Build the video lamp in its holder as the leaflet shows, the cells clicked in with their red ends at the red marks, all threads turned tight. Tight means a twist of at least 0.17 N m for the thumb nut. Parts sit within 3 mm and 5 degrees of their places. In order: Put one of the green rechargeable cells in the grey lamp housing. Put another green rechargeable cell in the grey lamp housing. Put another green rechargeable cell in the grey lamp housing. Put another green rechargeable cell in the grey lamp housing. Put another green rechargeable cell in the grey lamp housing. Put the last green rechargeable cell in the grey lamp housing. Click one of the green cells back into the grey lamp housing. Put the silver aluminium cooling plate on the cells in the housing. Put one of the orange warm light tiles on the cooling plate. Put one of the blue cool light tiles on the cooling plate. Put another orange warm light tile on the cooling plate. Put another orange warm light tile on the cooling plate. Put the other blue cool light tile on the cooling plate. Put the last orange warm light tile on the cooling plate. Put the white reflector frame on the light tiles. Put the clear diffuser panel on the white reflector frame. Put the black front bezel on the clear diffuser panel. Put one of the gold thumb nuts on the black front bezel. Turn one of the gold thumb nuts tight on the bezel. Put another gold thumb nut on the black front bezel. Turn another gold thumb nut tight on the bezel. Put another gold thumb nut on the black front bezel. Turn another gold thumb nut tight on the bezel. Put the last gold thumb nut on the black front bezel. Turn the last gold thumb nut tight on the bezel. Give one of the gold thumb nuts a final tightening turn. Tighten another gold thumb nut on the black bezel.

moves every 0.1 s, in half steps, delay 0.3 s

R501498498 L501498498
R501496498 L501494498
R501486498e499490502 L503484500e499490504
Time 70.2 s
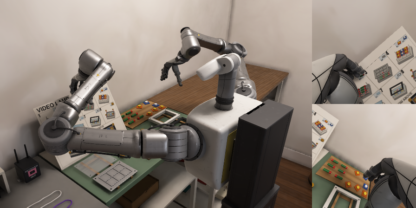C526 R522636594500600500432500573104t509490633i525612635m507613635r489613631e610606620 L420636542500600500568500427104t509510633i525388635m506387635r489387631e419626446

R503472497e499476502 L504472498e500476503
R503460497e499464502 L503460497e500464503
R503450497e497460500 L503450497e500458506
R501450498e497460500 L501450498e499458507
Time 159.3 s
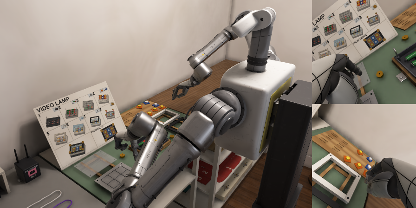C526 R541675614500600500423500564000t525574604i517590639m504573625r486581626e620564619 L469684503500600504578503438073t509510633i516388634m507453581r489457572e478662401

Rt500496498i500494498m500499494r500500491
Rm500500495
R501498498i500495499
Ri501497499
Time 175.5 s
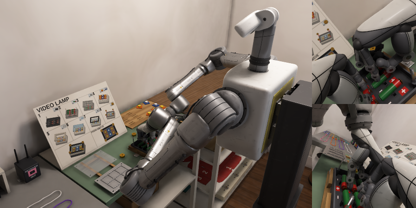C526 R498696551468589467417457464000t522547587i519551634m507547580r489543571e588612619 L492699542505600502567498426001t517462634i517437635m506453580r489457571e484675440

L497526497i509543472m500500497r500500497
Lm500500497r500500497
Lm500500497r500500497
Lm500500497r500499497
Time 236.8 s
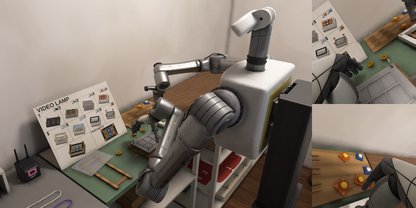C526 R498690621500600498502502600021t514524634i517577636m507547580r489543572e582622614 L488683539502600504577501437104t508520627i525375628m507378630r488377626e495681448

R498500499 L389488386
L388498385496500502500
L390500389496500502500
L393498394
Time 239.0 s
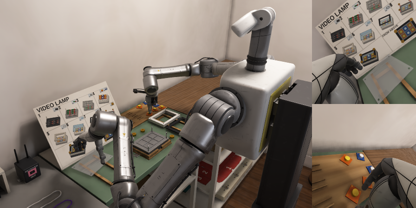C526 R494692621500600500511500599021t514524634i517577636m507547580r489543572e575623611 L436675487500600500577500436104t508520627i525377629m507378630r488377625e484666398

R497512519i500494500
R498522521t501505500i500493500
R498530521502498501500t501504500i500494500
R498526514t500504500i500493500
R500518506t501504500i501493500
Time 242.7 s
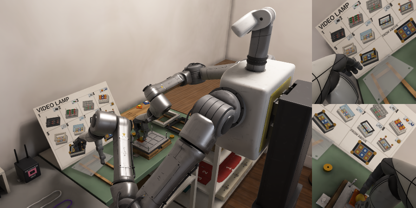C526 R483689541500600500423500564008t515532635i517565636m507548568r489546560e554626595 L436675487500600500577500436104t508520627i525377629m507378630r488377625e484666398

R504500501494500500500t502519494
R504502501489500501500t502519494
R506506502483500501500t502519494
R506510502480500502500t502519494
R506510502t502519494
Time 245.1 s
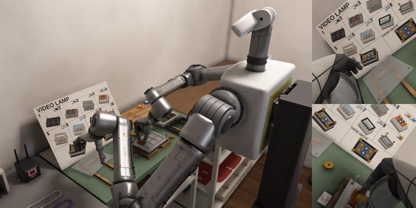C526 R483692541497600499423499563008t515532635i517565636m507548568r489546560e556628596 L436675487500600500577500436104t508520627i525377629m507378630r488377625e484666398

R504500501t502519494
Rt502519494
Rt502517495i503483494m500500501r500500501
Rt500508497i501493497m500501503r500499504
R503498500t499497499i499507499m500497507r500499507
Rt499492500i499512499m500498510r500498509
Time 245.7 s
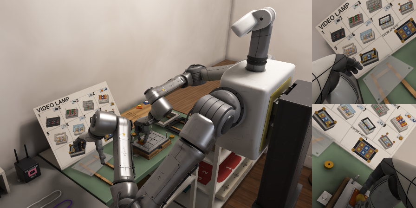C526 R484692541498600499423499563008t515532635i517565636m507548568r489546560e556628596 L436675487500600500577500436104t508520627i525377629m507378630r488377625e484666398

R502494501t499491500i499513500r500498507
R503488505i499507500m499501505
R507476514t500498500
R510460529
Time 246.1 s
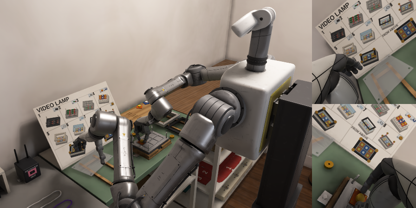C526 R484692541498600499423499563016t515528634i517573635m507546577r489544569e556628596 L436675487500600500577500436104t508520627i525377629m507378630r488377625e484666398

R513450550500502500500
R519448576e550466550
R523456603500502500500
R528472625498504499500
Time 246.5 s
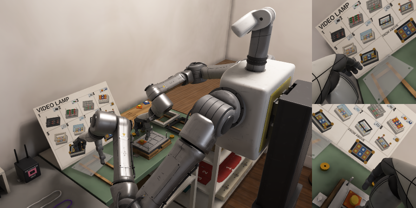C526 R485686546498600499423499564022t514524634i516578635m506547580r489543571e559622601 L436675487500600500577500436104t508520627i525377629m507378630r488377625e484666398

R533484640
R535494647500504500500
R536498653501506498500
R536500653501506498500e594484532
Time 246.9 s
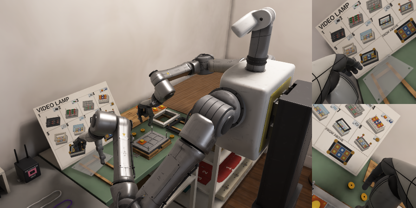C526 R489679569499600499424500565022t514524634i516578635m506547580r489543571e576615614 L436675487500600500577500436104t508520627i525377629m507378630r488377625e484666398

R534498652
R534500652500504500500
R534498652502506501500
R534504646
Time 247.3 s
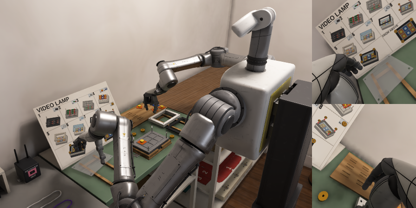C526 R496678601500600499426500568022t514524634i516578635m506547580r489543571e596610621 L436675487500600500577500436104t508520627i525377629m507378630r488377625e484666398

R531514634500504500500
R527530617501504498500
R522546592
R517552564502502501500
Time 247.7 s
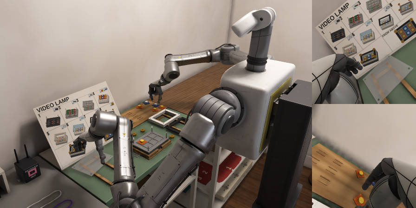C526 R503679633500600499428500570022t514524634i516578635m506547580r489543571e607607623 L436675487500600500577500436104t508520627i525377629m507378630r488377625e484666398

R510544537
R504532517
R500516506
R501506498
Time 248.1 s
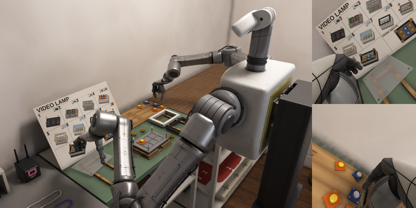C526 R507689652500600499430501571022t514524634i516578635m506547580r489543571e608612622 L436675487500600500577500436104t508520627i525377629m507378630r488377625e484666398

hold
hold
hold
hold
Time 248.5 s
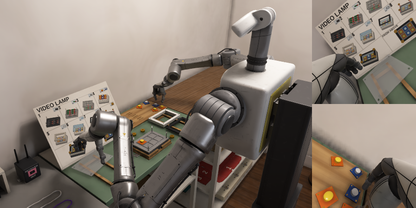C526 R507692654500600499430500571022t514524634i516578635m506547580r489543571e607614622 L436675487500600500577500436104t508520627i525377629m507378630r488377625e484666398

R500498497
R498496496
hold
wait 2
R492504501t500503500i500498500
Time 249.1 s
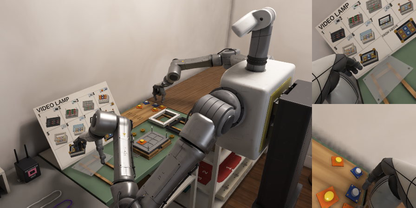C526 R507692653500600500430500571022t514524634i516578635m506547580r489543571e607614622 L436675487500600500577500436104t508520627i525377629m507378630r488377625e484666398

R482512506t501505500i500496500
R478524510t501505500i500496500
R481530510503500500500t501504500i500496500
R489528504t501503500i500496500
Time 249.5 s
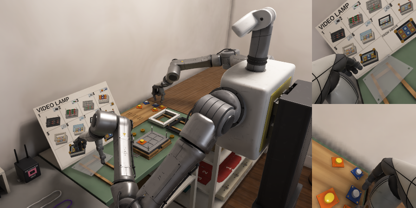C526 R505693654500600499430500571019t515526634i516577635m506547580r489543571e604615621 L436675487500600500577500436104t508520627i525377629m507378630r488377625e484666398

R497518500t501503500i500495500
Rt501503500i500495500
R504500498t501503500i500495500
Rt500503500i500495500
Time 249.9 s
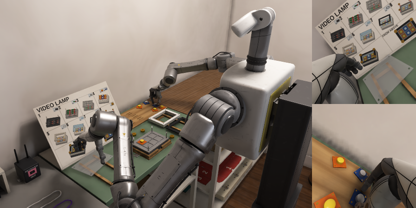C526 R502699656500600500430500571012t515531634i517572635m506547580r489543571e600618620 L436675487500600500577500436104t508520627i525377629m507378630r488377625e484666398

R501500498t500503500i500495500
Rt500499500i501494500
Rt500503499i500495499
Rt501511497i502490496m500500498r500500498
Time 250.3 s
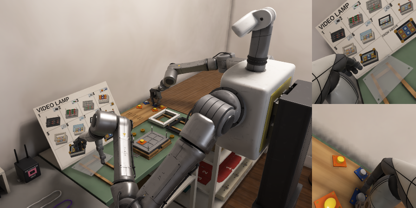C526 R502699656500600501430500571007t516533634i517567636m506547580r489543571e600619620 L436675487500600500577500436104t508520627i525377629m507378630r488377625e484666398

Rt502517495i503485494m500500496r500500497
R503498497t502518495i503483494r500500497
R503486497t502518495m500500497r500500497
R503468497t502518495m500500497r500500497
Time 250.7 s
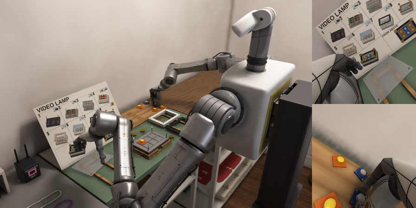C526 R502699656500600501430500571008t516532634i517566636m506547578r489543569e600619620 L436675487500600500577500436104t508520627i525377629m507378630r488377625e484666398

R499438492t502518495m500500497r500500497
R498416480t501517494m500500497r500501497
R496414458t501517494m500500497r500501497
R496430434498498499500t501517494m500500497r500501497
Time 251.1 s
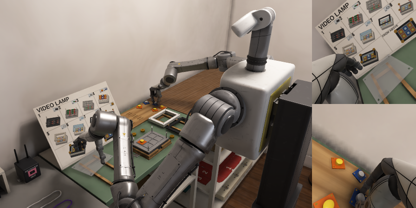C526 R502693655500600501430500571007t516533634i517566636m506547574r489543565e602615621 L436675487500600500577500436104t508520627i525377629m507378630r488377625e484666398

R489458404498496499500t501517495m500500497
R485484381t501517495m500500497r500501498
R485496359498496499500t501517495m500501498
R484498345498496499500t501517495m500501498r500502499
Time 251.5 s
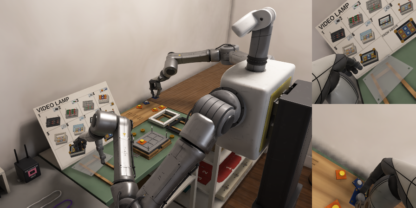C526 R500679642500600501429499570007t516533634i517566636m507548570r489545562e604607623 L436675487500600500577500436104t508520627i525377629m507378630r488377625e484666398

R482500338498496499500t501517495
R482500338500496500500t501517495
R483500340500494500500t501517495e426530477
R483498340498494499500t501517495
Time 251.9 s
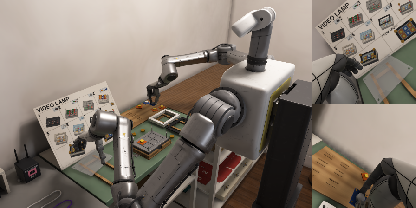C526 R497678611500600501427500568008t516533634i517566636m507549568r489547560e597608621 L436675487500600500577500436104t508520627i525377629m507378630r488377625e484666398

R482498344498496499500t501517495
R484498348498496499500t501517495
R487500363t501517495
R490504384500496500500t501517495
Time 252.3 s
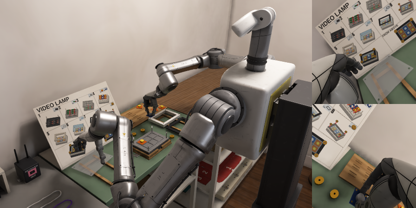C526 R493679578500600501425499566008t516533634i517566636m507549567r489547560e580613615 L436675487500600500577500436104t508520627i525377629m507378630r488377625e484666398

R494522414t501517495
R496540442t501517494
R500546469498498499500t501517494e484540476
R502538486t501517495
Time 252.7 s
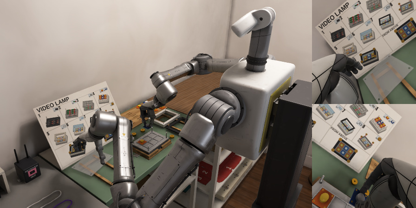C526 R490681552500600501423499564008t516533634i517566636m507549567r489547560e563618605 L435675487500600500577500436104t508520627i525377629m507378630r488377625e484666398

R501520496t501517495
R503506500t501517495
Rt501517495
Rt501517495
